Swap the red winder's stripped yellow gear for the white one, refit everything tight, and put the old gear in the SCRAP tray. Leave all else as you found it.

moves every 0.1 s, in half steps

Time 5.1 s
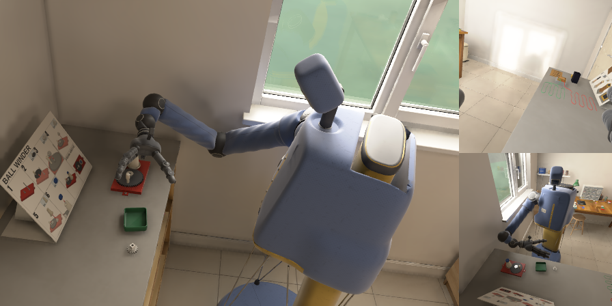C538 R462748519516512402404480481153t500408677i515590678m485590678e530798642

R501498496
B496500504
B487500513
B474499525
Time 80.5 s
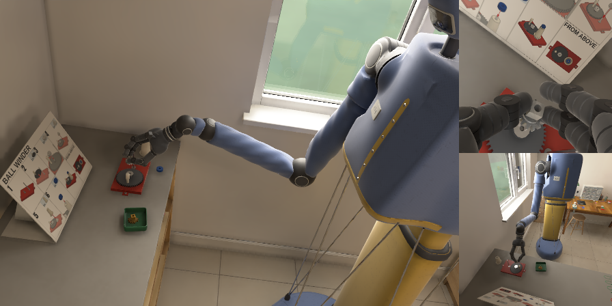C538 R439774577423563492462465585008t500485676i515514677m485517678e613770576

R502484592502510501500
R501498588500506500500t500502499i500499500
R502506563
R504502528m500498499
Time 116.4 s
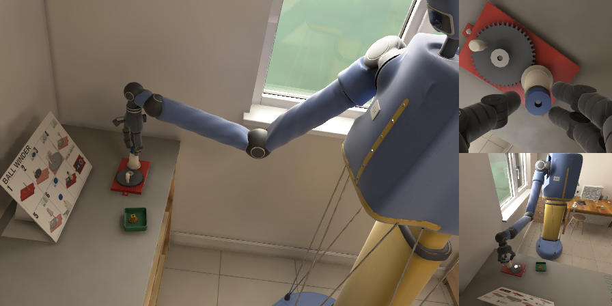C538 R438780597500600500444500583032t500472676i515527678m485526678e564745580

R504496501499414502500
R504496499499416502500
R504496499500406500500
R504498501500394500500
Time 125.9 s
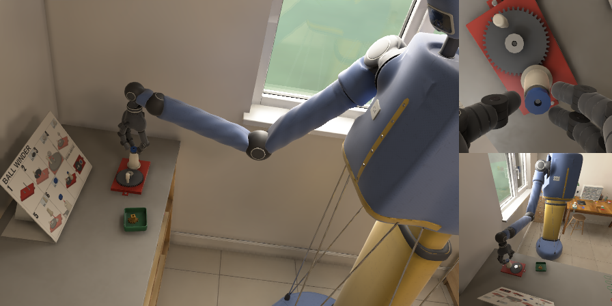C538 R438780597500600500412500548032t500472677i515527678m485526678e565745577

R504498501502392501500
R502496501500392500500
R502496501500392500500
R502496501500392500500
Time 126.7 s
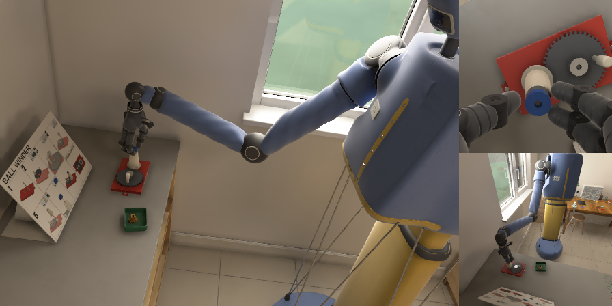C538 R438780598500600500463500407032t500472677i515527678m485526678e559741569

R499496498500392500500
R499498496500394500500
R499494498500394500500
R501494498500394500500
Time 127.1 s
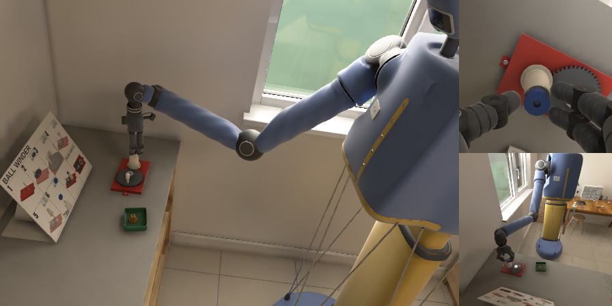C538 R438780598499600500544500410032t500472677i515527678m485526678e554736565

R501494496502398501500
R502496494502404501500
R499494496501406498500e482482511
R501494496501406498500e493494517
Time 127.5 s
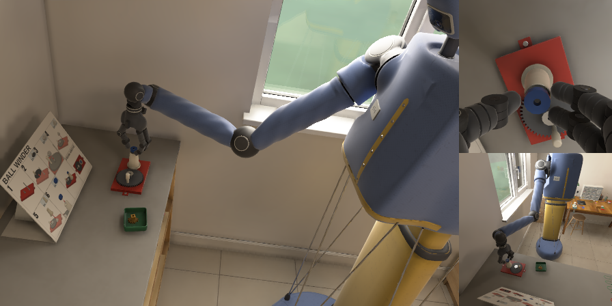C538 R437780598499600500594500467032t500472677i515527678m485526678e549731563

R503496497500424500500
R503496497500462500500e497496516
hold
hold
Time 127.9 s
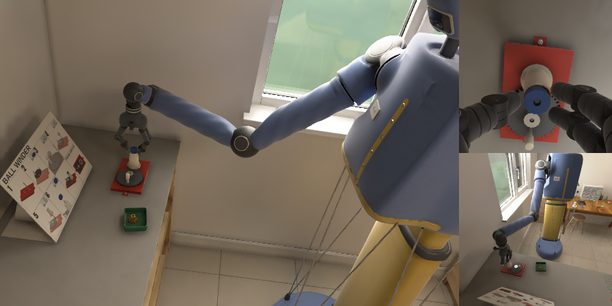C538 R437780598500600500600500501032t500472677i515527678m485526678e549731563

hold
Rt500505500i500495500m500495500
hold
Rt500505500i500495500m500495500
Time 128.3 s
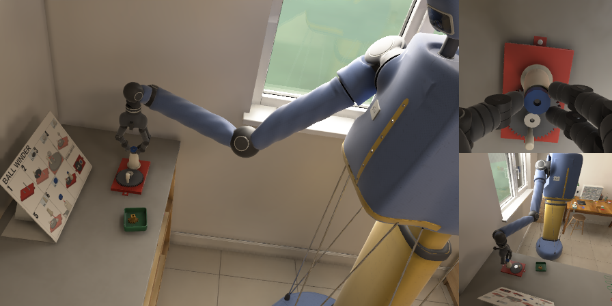C538 R437780598500600500600500501024t500476677i515523678m485522678e549732563

Rt500505500i500495500m500495500
Rt500501500i500495500m500495500
Rt500499500i500499500m500495500
Rt500506498i500496499m500496499
R502496499t500520492i500486495m500487495
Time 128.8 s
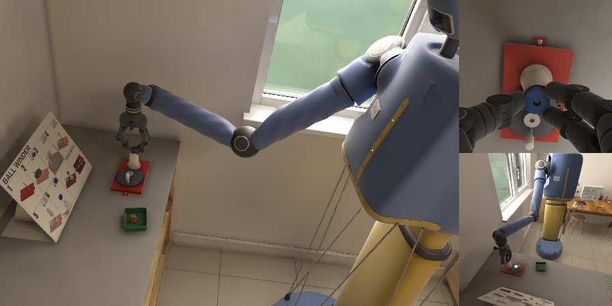C538 R437780598500600500600500501019t500478677i515520678m485518678e549732563

Rt500527488i500481492m500482492
hold
R504494499502518501500t500526488i500481492m500481492e512512522
R504494499502552501500i500480492
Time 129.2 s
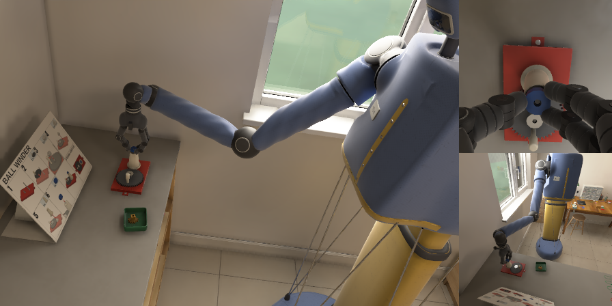C538 R437780598500600500599500489016t500480676i515518678m485517678e550733564

R504494501499578502500t500530485i500478490m500478490
R504494501499596502500t500533483i500475489m500476489
R506494502500610500500m500475488
R506492502500616500500t500533482
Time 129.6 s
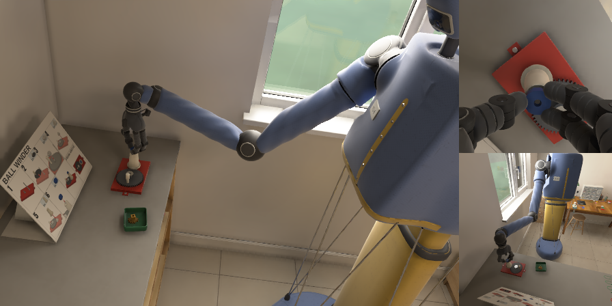C538 R437780598500600500564499423015t500480676i515518678m485517678e556738567

R506492500502616501500
R506492500502614501500
R506492500501614502500
R507492498501616502500
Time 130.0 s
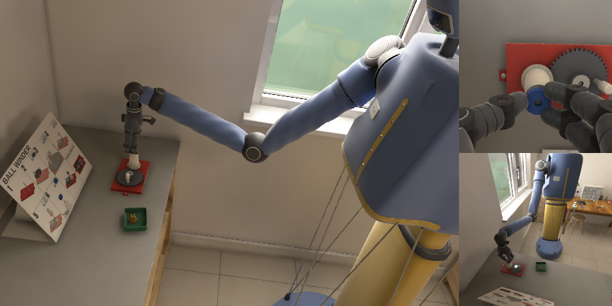C538 R438780598500600500481500402015t500481676i515518678m485517678e561743571

R507492498500616500500
R505492497500614500500
R506492495502614501500
R506492495502604501500
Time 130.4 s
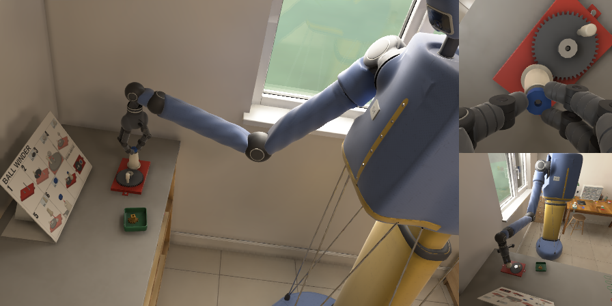C538 R438781598500600500413500451015t500481676i515518678m485517678e565745576

R504492495500590500500
R503492497500586500500
R502492494500598500500
R502492494500608500500
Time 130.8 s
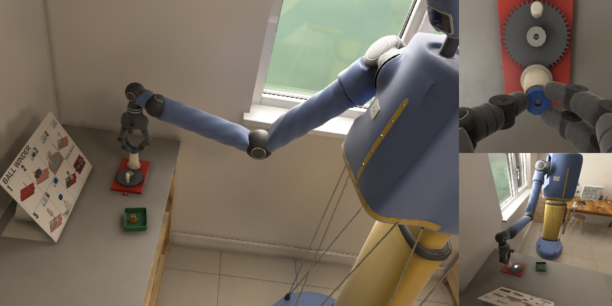C538 R439781598499600500402499522015t500481676i515518678m485517678e565745580

R501492496500612500500
R499492496501614498500
R499492496501614498500
R499492496500614500500
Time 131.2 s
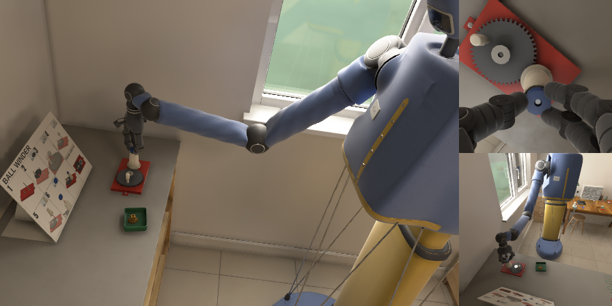C538 R438781597500600500455499589015t500481676i515518678m485517678e563743586

R499492496500614500500
R499492498500612500500
R499492498498614499500
R499492498498614499500
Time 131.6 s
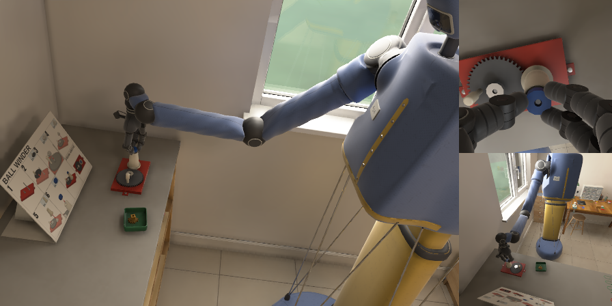C538 R438781597499600500541500591015t500481676i515518678m485517678e559738590

R499494498500612500500t500532483i500474488
R499494498500612500500
R500492500498606499500
R500492500498600499500e478478498
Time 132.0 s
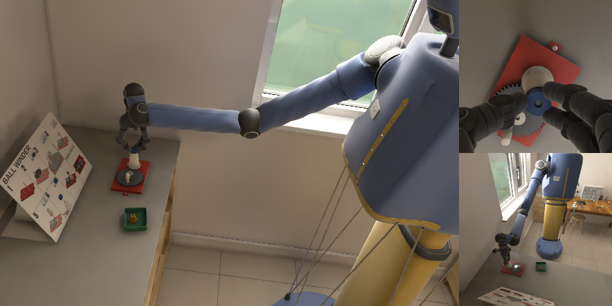C538 R437781598499600501595501531016t500480676i515516677m485521678e554732595

R503494497499572498500i500477489m500472487e489492488
R505494491498532499500t500531484i500480490m500467485
Ri500486493
R504494487500500500500
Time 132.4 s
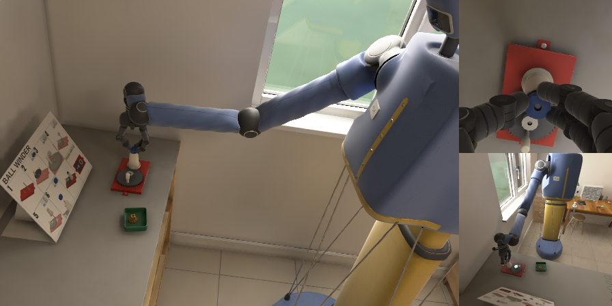C538 R437781599499600500600501508013t500481675i515511675m485522678e554731596

hold
Rt500529485i500487494m500468486
Rt500515494i500494497m500484494
R504492487t500499500i500500499m500499500
Rt500498500i500501500m500501500e497504480
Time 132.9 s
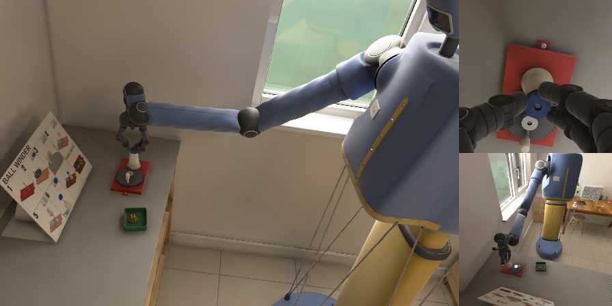C538 R437781599500600500600500508016t500480676i515512676m485524679e554731596

Rt500498500i500502500m500502500
R504492487t500497500i500503500m500503500e498504479
R504490487t500491500i500514500m500508499e500504479
R508476486501496504500t500483500i500528501m500515499e509514490
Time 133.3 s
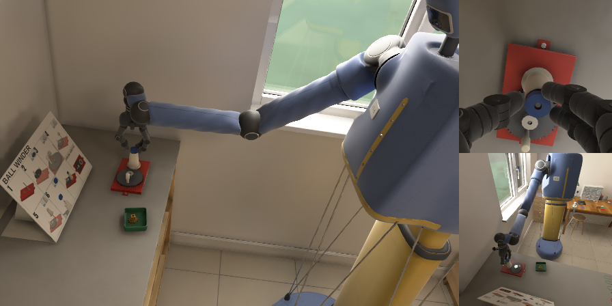C538 R437780598499600500600501509030t500473676i515521676m485530678e555733594

R514456488503494511500t500478500i500539500m500520499e528526504
R524460497508492521500t500484501i500525501m500514500e550544507
R530474498512488529500i500509501m500507500e567558499
R533484495516484532500i500498501e572560496
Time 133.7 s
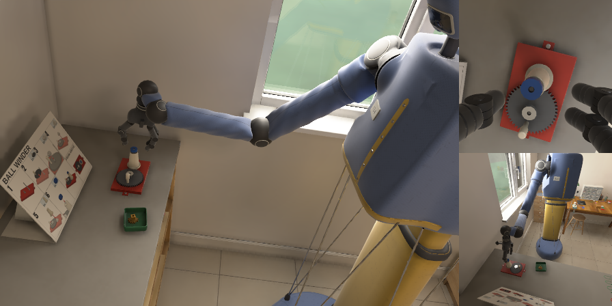C538 R442773597481598506597517517071t500454677i515549678m485545678e567742598

R533486493521484529500t500499500e569552500
R533486493526484526500e569544506
R533486493530480526500e569540508
R534488491533474522500e571538508
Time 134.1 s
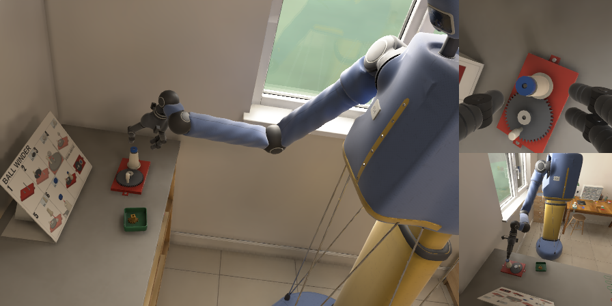C538 R448770596460589520588532534071t500453677i515546678m485546678e583752601

R536488492534470520500e574538505
R535486494536464519500
R535486494537458515500
R538488492538454513500
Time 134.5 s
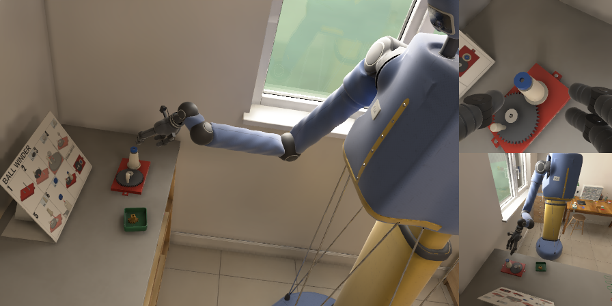C538 R455767595442577528570529565071t500453677i515546678m485546678e600761602

R537490494538450513500e626566412
R535490496536450513500e626558398
R532490497534452512500e613546394
R530494498531454514500e603536401
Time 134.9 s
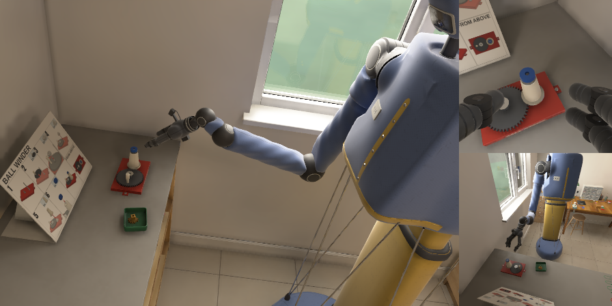C538 R462765593428566522539513591071t500453677i515546678m485546678e625772586

R530496498531454514500e592526421
R530496496528458512500e577516446
R520498496516474509500e545508469
Re515502484
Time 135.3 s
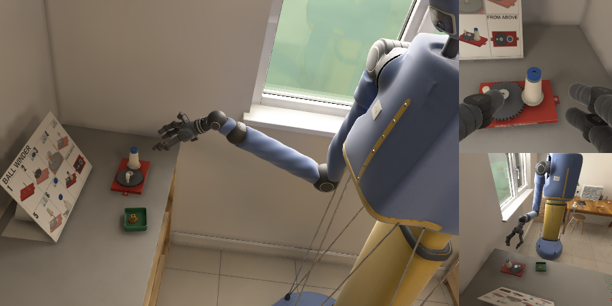C538 R466764593419558513516500599071t500453677i515546678m485546678e640775576

hold
hold
hold
hold
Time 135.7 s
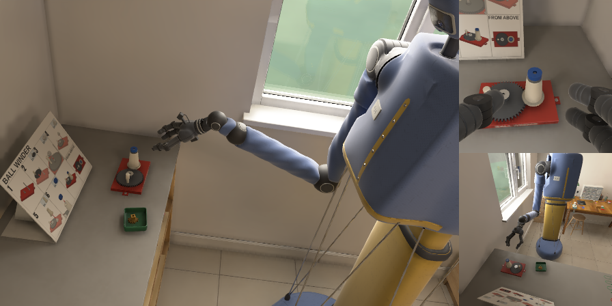C538 R466765593419557513516500599071t500453677i515546678m485546678e640775575

hold
R502496499
hold
hold
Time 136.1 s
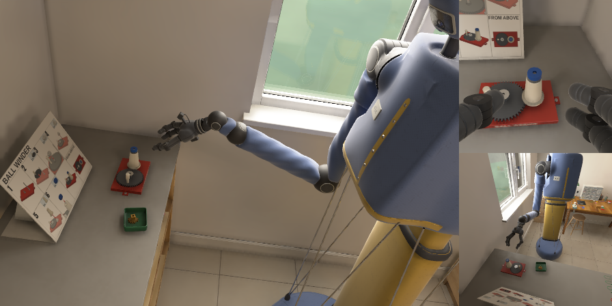C538 R466765593419557513516500599071t500453677i515546678m485546678e640775575

hold
hold
hold
hold
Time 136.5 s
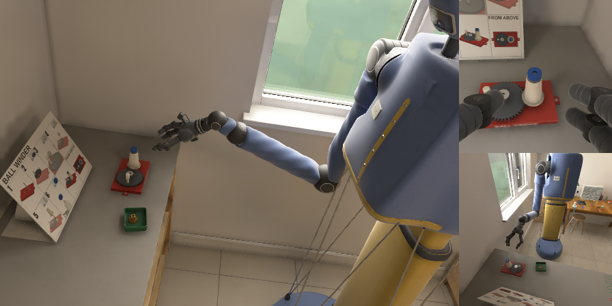C538 R466765593419557513516500599071t500453677i515546678m485546678e640775575

done
